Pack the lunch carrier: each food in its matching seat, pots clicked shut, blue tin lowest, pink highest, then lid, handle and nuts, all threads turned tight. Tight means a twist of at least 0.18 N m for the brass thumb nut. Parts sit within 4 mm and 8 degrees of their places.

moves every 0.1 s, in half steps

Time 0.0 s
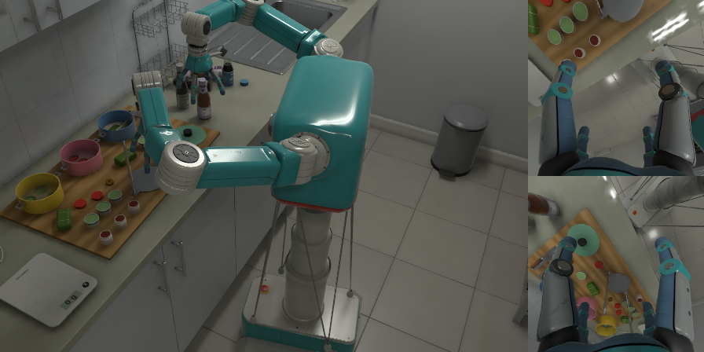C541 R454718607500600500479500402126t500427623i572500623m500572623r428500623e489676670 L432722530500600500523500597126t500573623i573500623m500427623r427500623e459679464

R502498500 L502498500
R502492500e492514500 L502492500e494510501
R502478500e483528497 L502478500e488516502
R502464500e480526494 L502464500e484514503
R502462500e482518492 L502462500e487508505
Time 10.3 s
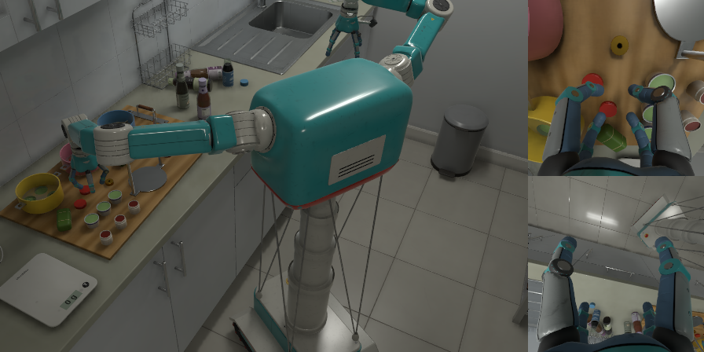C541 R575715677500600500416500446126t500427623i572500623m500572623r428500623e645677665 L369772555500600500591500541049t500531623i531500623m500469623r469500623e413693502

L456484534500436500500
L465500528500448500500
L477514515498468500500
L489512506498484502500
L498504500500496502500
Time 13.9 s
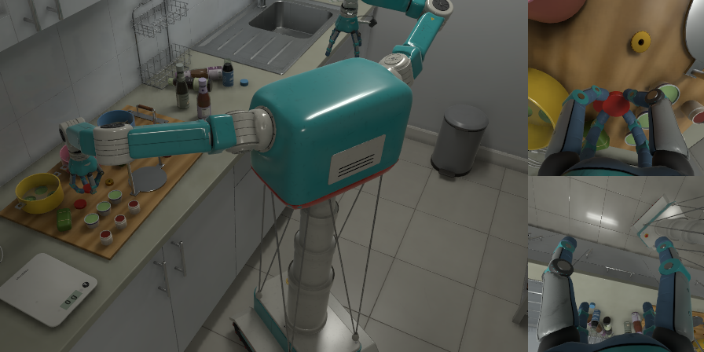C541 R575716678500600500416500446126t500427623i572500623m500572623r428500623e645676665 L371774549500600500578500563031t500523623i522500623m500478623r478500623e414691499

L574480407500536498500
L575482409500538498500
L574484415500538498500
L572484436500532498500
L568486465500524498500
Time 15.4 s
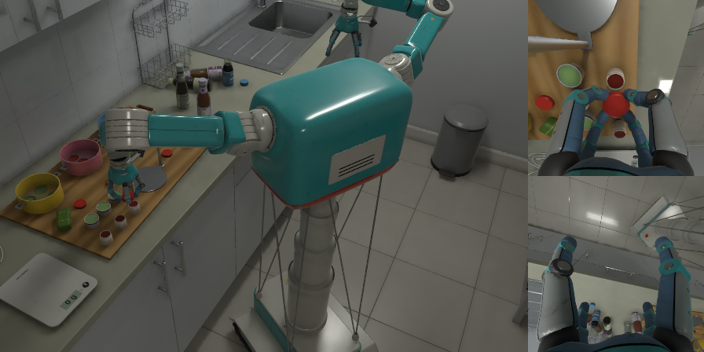C541 R575716678500600500416500446126t500427623i572500623m500572623r428500623e645676665 L404767535501600500596499529031t500523623i522500623m500478623r478500623e428669484

hold
hold
hold
L506516511
L512534520
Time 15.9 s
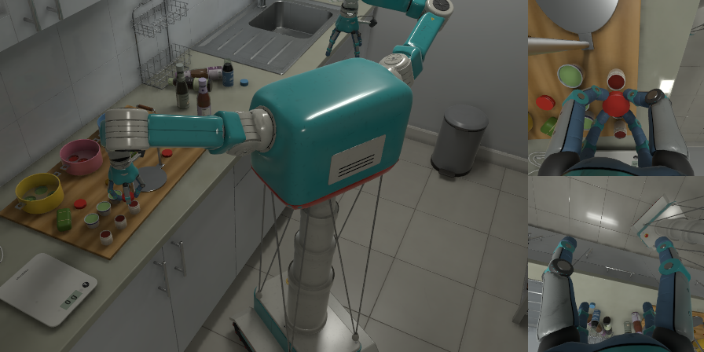C541 R575715677500600500416500446126t500427623i572500623m500572623r428500623e645676665 L404769536500600500596500529031t500523623i522500623m500478623r478500623e428670484

L510542518
L504540509
L503532504
L502520500
L500508498
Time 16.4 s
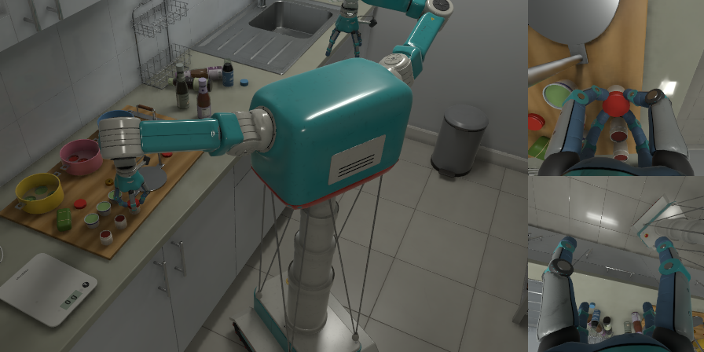C541 R575716677500600500416500446126t500427623i572500623m500572623r428500623e645676665 L406778539500600500596500529031t500523623i522500623m500478623r478500623e423677487

L500502498
hold
hold
L502508498t500477487i468500480m500532480r532500481
L502516498t500467476i457500463m500543463r543500464
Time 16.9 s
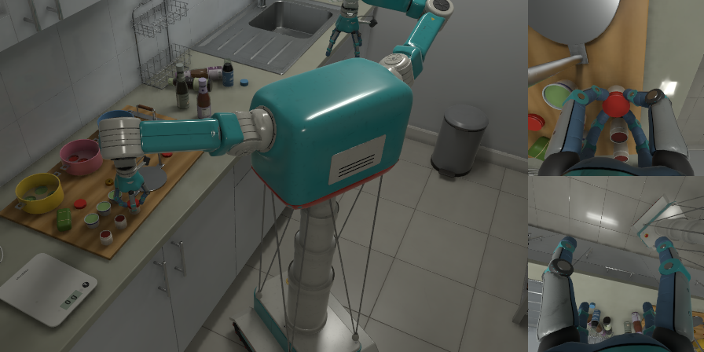C541 R575716678500600500416500446126t500427623i572500623m500572623r428500623e645676665 L405779539500600501596500529030t500522623i522500622m500478623r478500622e423678487

L502522498t500466475i457500462m500544461r544500462
L500526498t500467476i457500463m500543462
L500530498m500543463r543500463
L500536498i458500464
hold
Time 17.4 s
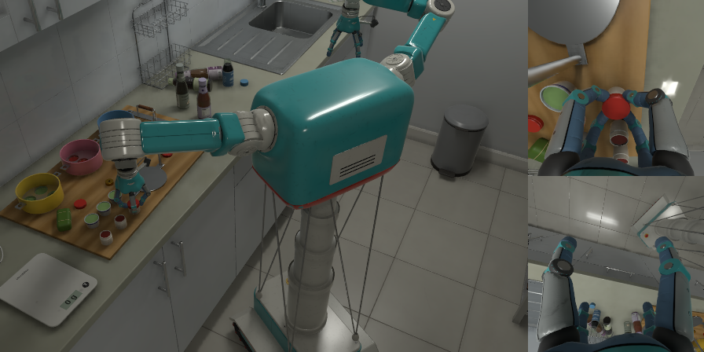C541 R576716677500600500416500446126t500427623i572500623m500572623r428500623e645676665 L405780539499600501596501529029t500521622i521500621m500478622r478500621e422679487

L494502499500500500500
hold
hold
hold
L500506500
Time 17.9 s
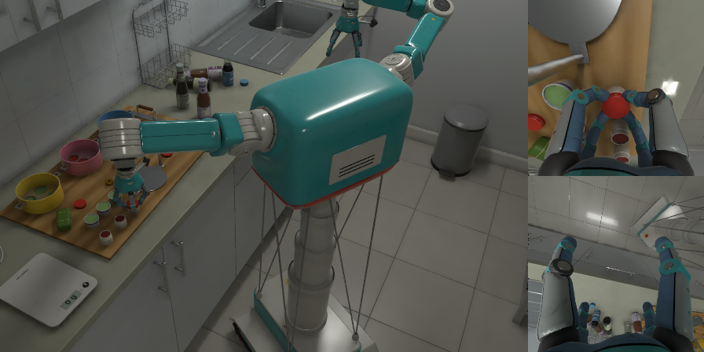C541 R575716677500600500416500446126t500427623i572500623m500572623r428500623e645676665 L405779539499600501596501530029t500521622i521500621m500478622r478500621e423678487

hold
L500502500
hold
L500500500t500468478i458500465m500543464r542500465
L502496500t500472483i462500473m500538472r538500473
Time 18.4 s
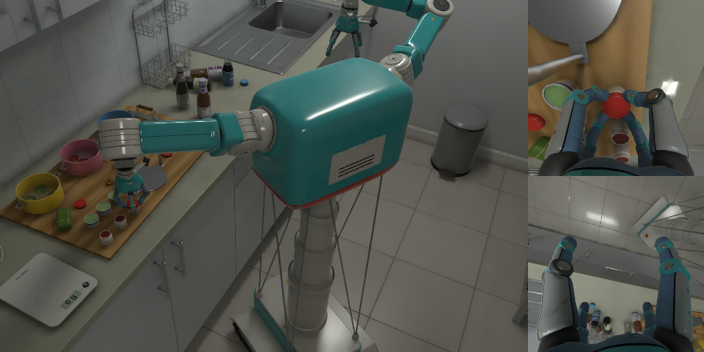C541 R575715677500600500416500446126t500427623i572500623m500572623r428500623e645676665 L405779539499600501596501529029t500521622i521500621m500478622r478500622e423678487

L502490500t500475486i466500478m500535477r534500478
L502486502t500478488i469500481m500532481r531500481
L504484501t500479489i471500483m500529483r529500483
L504488499t500480490i473500484m500528484r527500484
Lt500481491i474500486m500527485r526500486
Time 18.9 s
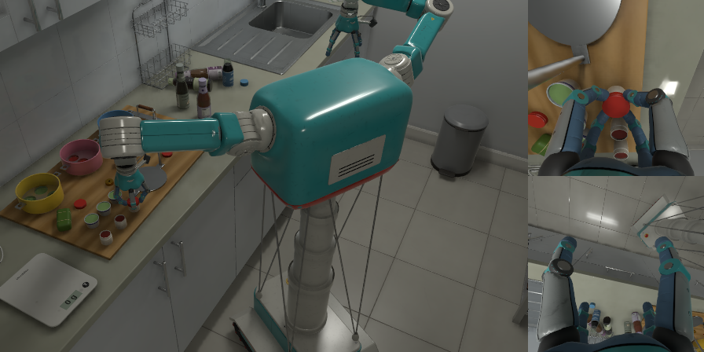C541 R575715678500600500416500446126t500427623i572500623m500572623r428500623e645676665 L405777539499600501596501529030t500522622i522500622m500478622r478500622e424676486

Lt500482491m500526486
Lt500482492i475500487m500525487r525500487
hold
Li476500487m500524487r524500487
hold
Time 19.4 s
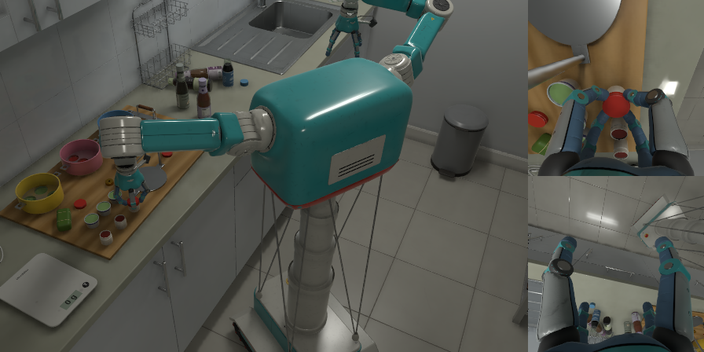C541 R575715678500600500416500446126t500427623i572500623m500572623r428500623e645676665 L405777539499600501596501529031t500522623i522500622m500478622r478500622e424676486

Lt500483492
Lm500524488r524500488
L500504498i476500488
L500512498t500484492i478500489m500521489r522500489
L500512498t500493497i490500496m500510496r510500496
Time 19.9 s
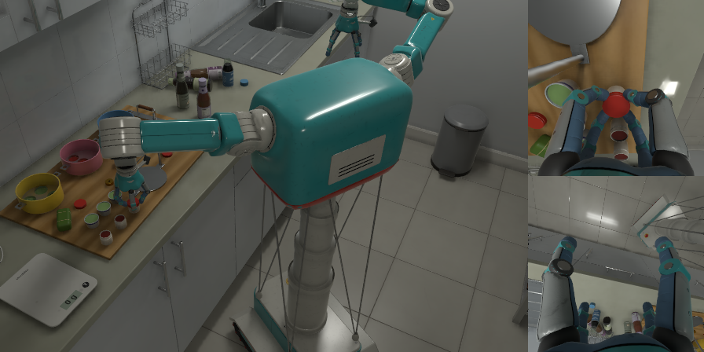C541 R575715678500600500416500446126t500427623i572500623m500572623r428500623e645676665 L405778539499600501596501529031t500522623i522500622m500478623r478500623e423677486

Lt500501500i501500500m500500501r500500499
L500500500t500502500i502500500m500499500r499500500
Lt500503500i502500500m500498500r498500500
Lt500504500i503500500m500497499r497500500
Lt500505500i506500500m500494500r494500500
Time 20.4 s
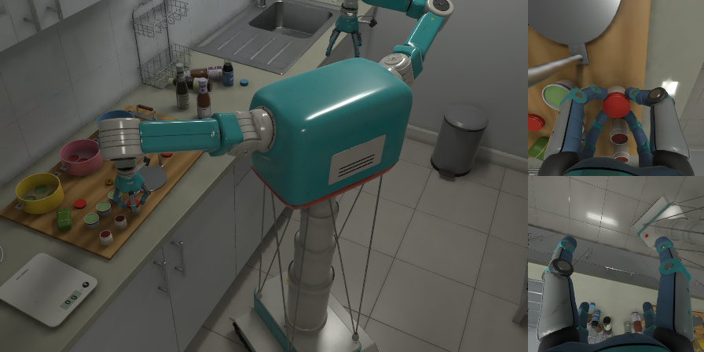C541 R575716677500600500416500446126t500427623i572500623m500572623r428500623e645676665 L405779539499600501596501529037t500526623i525500623m500475623r475500623e423678487

hold
hold
L502484498t500501500m500498500
L502462498
L497434486
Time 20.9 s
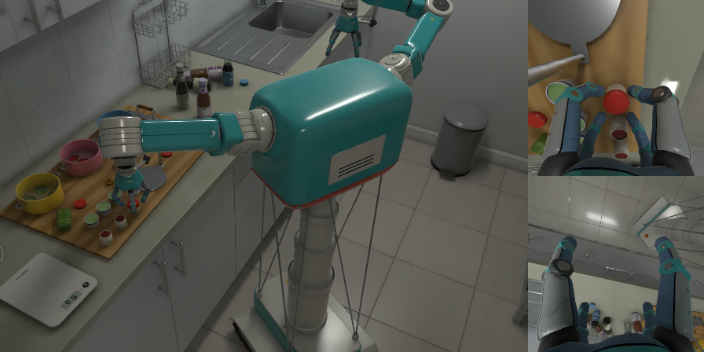C541 R575715678500600500416500446126t500427623i572500623m500572623r428500623e645676665 L405776539499600501596501529047t500530623i530500623m500470623r470500623e424676486

L496412470500498498500
L493398458
L493392458500498500500
L497388478
L501384506500500498500
